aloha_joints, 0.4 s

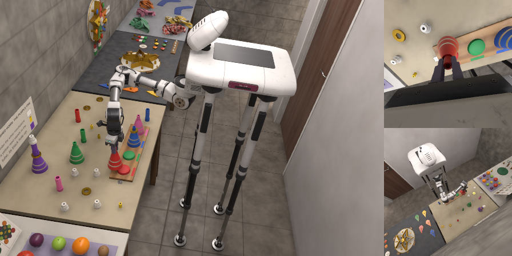R joints 17 96 -87 120 -84 89 -69, 542 289 155, 0 0 -100, -12 -99 0, 17. Torso joints 659. Base. Camera 179 1418 1301, 0 -77 -63, -99 -10 12
[0.293, 1.672, -1.522, 2.102, -1.461, 1.560, -1.211, 0.16, 0.659, 0.000, 0.000, 0.000]

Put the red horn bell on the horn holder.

[0.269, 1.672, -1.529, 2.168, -1.466, 1.547, -1.122, 0.08, 0.659, 0.000, 0.000, 0.000]
